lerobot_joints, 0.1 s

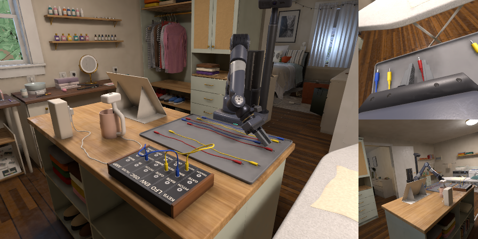R joints -29 47 88 72 43 65, 469 393 41, 1 75 -66, 100 -2 0, 23. Torso joints 459. Base. Camera 1377 697 470, -69 -63 -34, -67 74 -1
{"j1.pos": -29.1, "j2.pos": 46.6, "j3.pos": 87.7, "j4.pos": 72.1, "j5.pos": 42.9, "j6.pos": 65.3, "grip.pos": 21, "t1.pos": 458.9, "forward.pos": 0.0, "left.pos": 0.0, "turn_left.pos": 0.0}

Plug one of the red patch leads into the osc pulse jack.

{"j1.pos": -29.0, "j2.pos": 46.8, "j3.pos": 87.6, "j4.pos": 72.3, "j5.pos": 42.8, "j6.pos": 65.0, "grip.pos": 21, "t1.pos": 459.0, "forward.pos": 0.0, "left.pos": 0.0, "turn_left.pos": 0.0}
